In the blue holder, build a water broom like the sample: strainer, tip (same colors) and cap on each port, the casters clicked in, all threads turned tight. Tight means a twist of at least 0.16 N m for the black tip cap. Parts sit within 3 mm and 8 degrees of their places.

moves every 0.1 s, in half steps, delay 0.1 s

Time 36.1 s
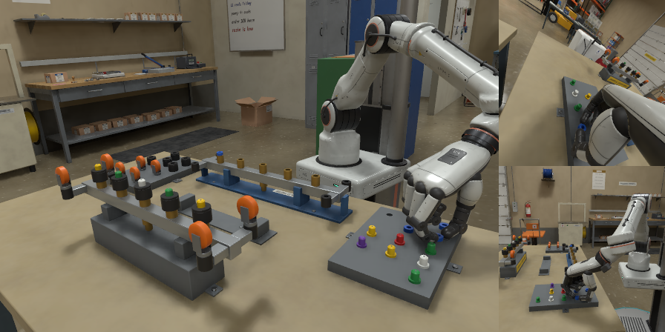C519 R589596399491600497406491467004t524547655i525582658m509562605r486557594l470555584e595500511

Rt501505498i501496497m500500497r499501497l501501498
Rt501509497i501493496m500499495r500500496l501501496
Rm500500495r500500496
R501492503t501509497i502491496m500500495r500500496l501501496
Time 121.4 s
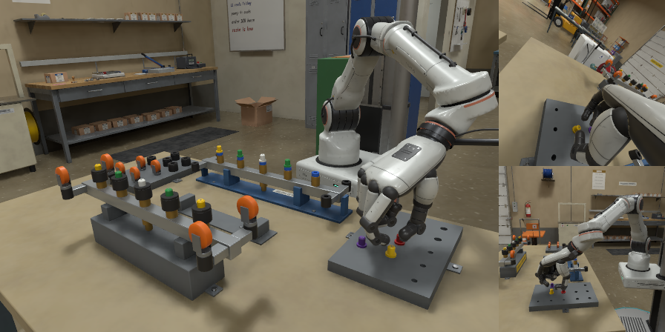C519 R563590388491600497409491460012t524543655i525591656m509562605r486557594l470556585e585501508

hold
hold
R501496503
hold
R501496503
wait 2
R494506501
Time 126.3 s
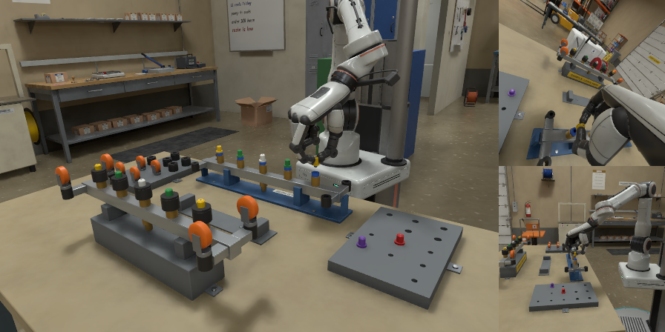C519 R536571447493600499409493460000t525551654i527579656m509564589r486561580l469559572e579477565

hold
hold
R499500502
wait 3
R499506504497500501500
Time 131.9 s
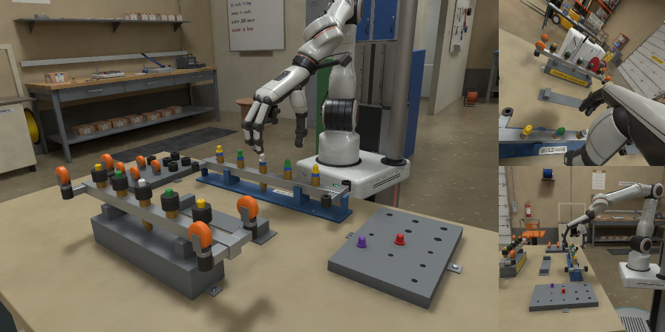C519 R512563470496600498410496457089t522511677i533622678m509622678r486557594l470555585e586479582

R419502576501498503500t500510500i500488500m500488500
R419504576502498501500t500509500i500488500m500488500
R419504576502498501500t500509500i500488500m500488500
R417506576502498501500t500509500i500489500m500489500
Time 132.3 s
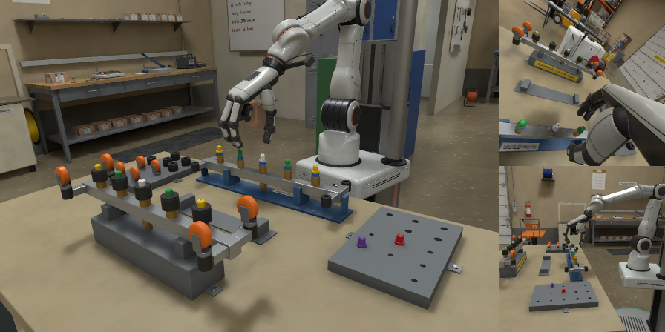C519 R494564486497600498411497455060t522524677i533605678m509606678r486557594l470555585e592480582

R417506576502498501500t500509500i500495500m500495500
R419508576502498501500t500499500i501500500m500499500
R421508574502498501500t500503499i500497499m500497499r500500499l500501499
R419510576502498501500t500502500i500498500m500498500r499500500l500501500
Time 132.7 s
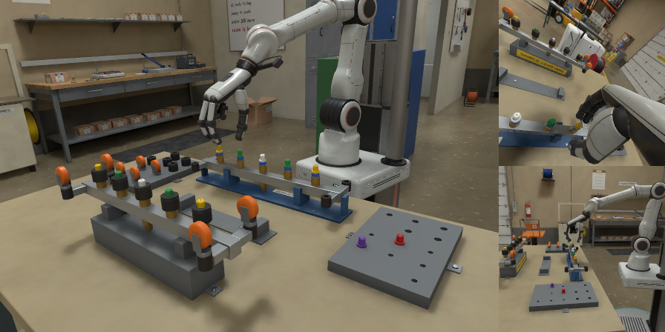C519 R479565500498600499412498453050t522529677i534600678m509601678r486557594l470555585e593479577

R418510575502498501500t500503500i499500500m500499500
R418512575502498501500t500507499i500498500m500497500r500500498l500500498
R421514574t500501500i500501500m500500501r501500500l500499500
R421516574502498501500t500505499i500497500m500498500r500500499l501500499
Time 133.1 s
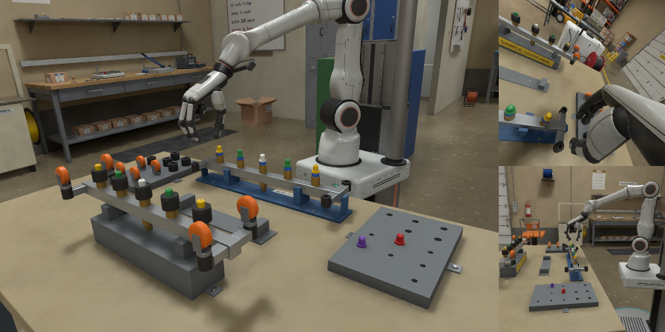C519 R459568518500600499413499450041t522535676i533598678m509597678r486557592l469556583e581477568

R422518572t500499500i500501500m500501500r500500502l501500501
R422522572503498499500m500501500
R424528572t499498501r500500501
R426536570502498501500
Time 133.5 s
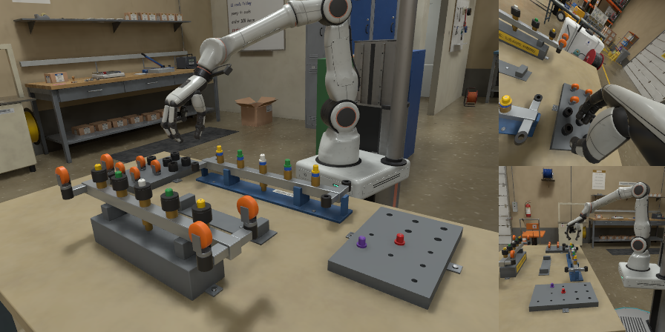C519 R442574534501600500414501449043t522535676i533599678m509598678r486557594l470556584e565479566

R438542559
R457548541502498501500
R478538521
R493518507
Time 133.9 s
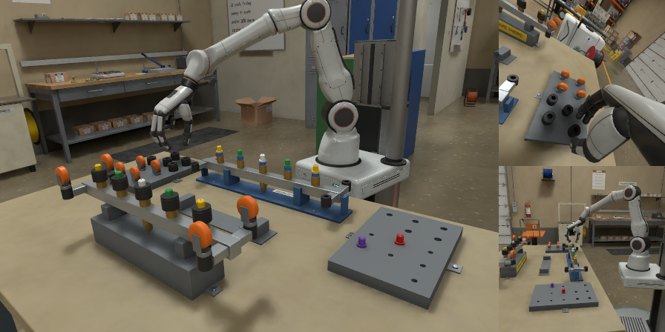C519 R431583544502600500415502447043t521534677i533599678m509599678r486557594l470556584e552482567

hold
hold
hold
R501498498
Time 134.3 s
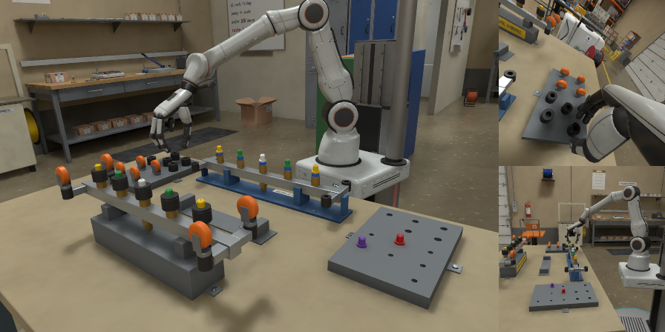C519 R431584544501600500415501447043t521534677i533599678m509599678r486557594l470556584e553481567

hold
R502498497
hold
hold
hold
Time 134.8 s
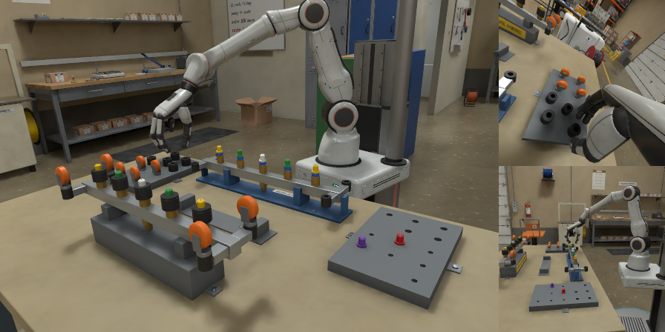C519 R431584543501600501415501447043t521534677i533599678m509599678r486557594l470556584e553481567

R501508498
R498518496
R497524498
R500526500
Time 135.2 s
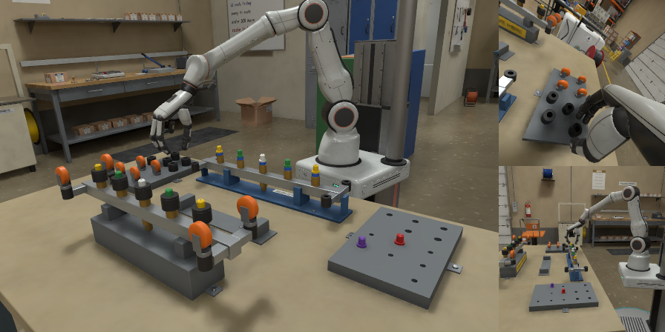C519 R430586543501600501415501447043t521534677i533599678m509599678r486557594l470556584e551482567

R503522499
R502514501
R502506501
hold
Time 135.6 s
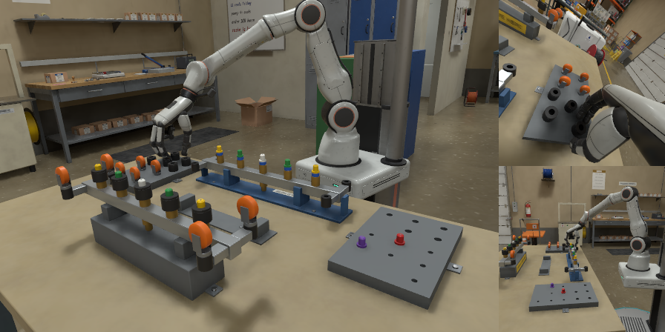C519 R430590543501600500415501447043t521534677i533599678m509599678r486557594l470556584e550482567

hold
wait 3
R503498502
hold
hold
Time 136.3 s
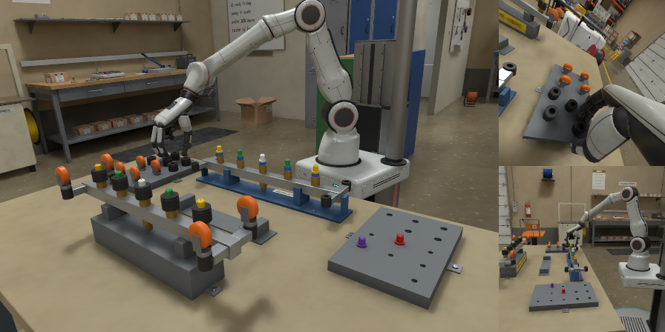C519 R431591543501600500415501447043t521534677i533599678m509599678r486557594l470556584e550482567

hold
Rt500506500i500496500m500495500
hold
Rt500506500m500495500
Rt500505500i500496500m500495500
Rt500505500m500495500
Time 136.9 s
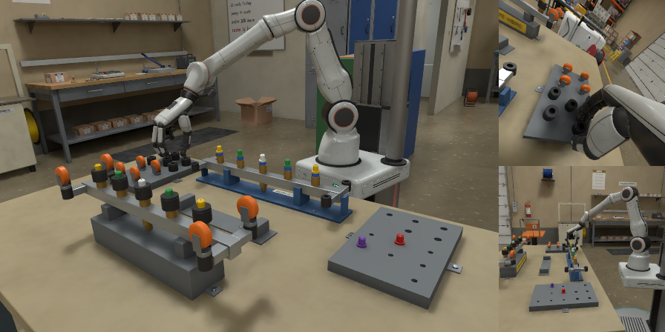C519 R431591543501600500415501447032t521541677i533595678m509593678r486557594l470556584e550482567

Rt500504500i500496501m500495500
Rt500500499i500496501m500499500
Rt500499500i500495500
Rt500501499i500498499m500499499
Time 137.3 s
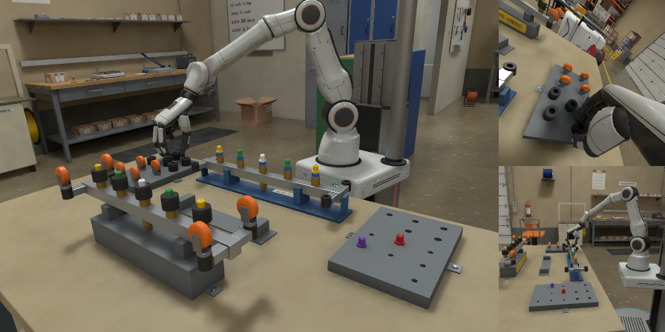C519 R431591543501600500415501447026t521543677i534591679m509590679r486557594l470556584e550482567

Rt501512497i499496498m500495498r500500498l500500499
Rt502520495i499493498m500491497r500500496l500500496
Ri499492498r500500496l501500496
R500492500i499491497r500500496l501501496
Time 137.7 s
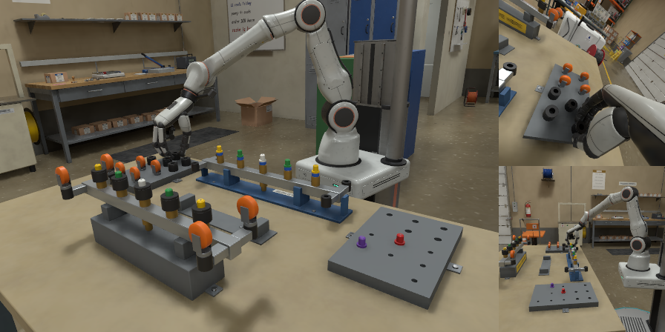C519 R431591543501600500415501447023t522545676i534589678m509589678r486557592l470556583e550482567

R500480500t501517495i498490497m499490496r500500496l501501496
R503468499t501518495r500501496
R503464499r500501496l500501497
R510456492500494500500t501519494r500501496l500501497
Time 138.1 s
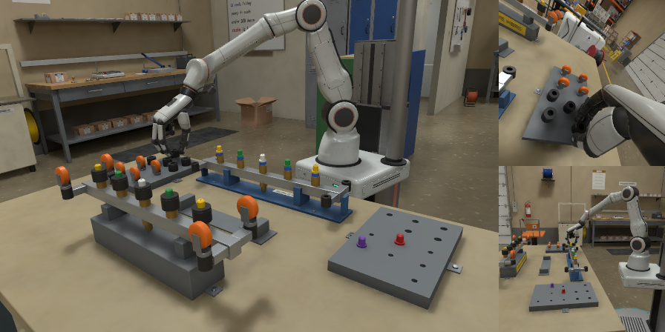C519 R431587543501600500415501447022t522545676i533589678m509588678r486557586l470557578e551482567

R525442478500482500500i499490497m500490496r499501496l500501497
R546434461500468500500t502521494i499489497m500489496r499501497l500501497
R564442445500456500500t502522493i498488497m500488495r499501497
R574456434498448499500t502524492i498488496r500502498l500501498
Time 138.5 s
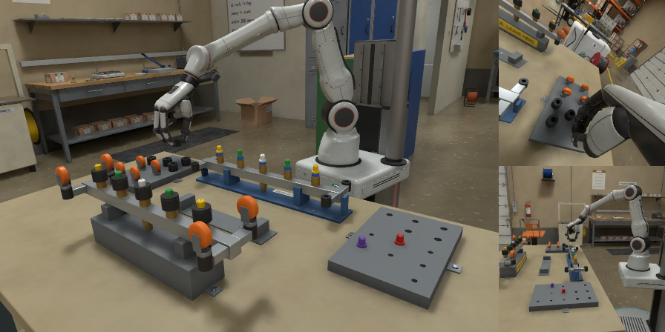C519 R437574537500600501425500433022t521545676i534589678m509588678r486558581l469558573e559480567

R577466429498444499500l500501499
R580474429499442497500r500502499
R581478427498442496500
R582480425498442496500
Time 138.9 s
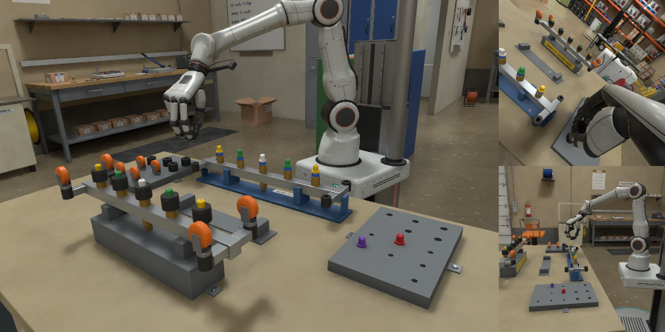C519 R452568524499600501454501411021t521545676i534588678m509588678r486560580l469560572e564479566

R582482425498442496500
R582486425499440494500
R582490425499440494500
R581492427498442496500
